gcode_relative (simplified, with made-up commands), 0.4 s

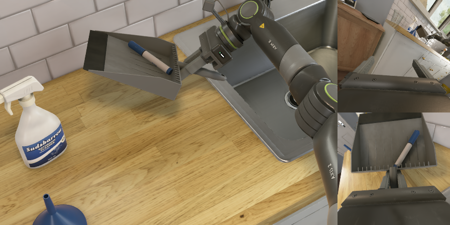R 488 -734 1010, 74 39 -54, 27 -92 -29, 18. L 599 347 809, 36 -93 -7, -83 -35 43, 110. Camera 258 177 1917, 19 -64 -74, -97 -22 -6

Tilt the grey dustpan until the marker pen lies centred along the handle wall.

T1 G91 G1 X-0.9 Y-2.7 Z-1.0 A-8.1 B0.1 C-3.5 S0.4
T2 G91 G1 X-0.4 Y0.0 Z0.4
